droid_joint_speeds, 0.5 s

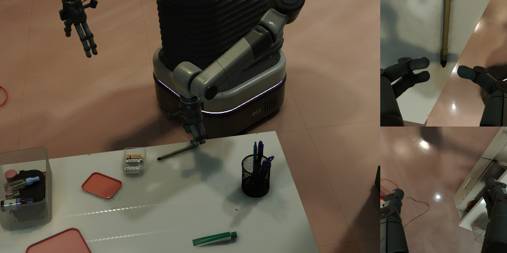R joints 86 -3 -69 74 56 -102 -22, 670 100 245, 0 0 -100, 0 100 0, 126, tips 0 -75 146, 12 74 147, -12 74 147. L joints 30 60 -18 78 -118 74 -104, 550 523 43, 0 0 -100, -21 -98 0, 39, tips 0 29 130, 12 -28 130, -12 -28 130. Torso joints 65. Camera 1425 1710 1369, -45 -61 -66, -78 62 -4

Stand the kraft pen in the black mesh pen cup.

[0.00, 0.00, 0.00, 0.00, 0.00, 0.00, 0.00, 0.00, 0.000, 0.000, 0.000, 0.000, 0.000, 0.000, 0.000, 0.000, 0.000, 0.02, -0.10, 0.00, -0.10, -0.08, -0.04, -0.05, 0.77, 0.000, -0.009, 0.000, 0.000, 0.013, 0.000, 0.000, 0.013, 0.000, -0.001]
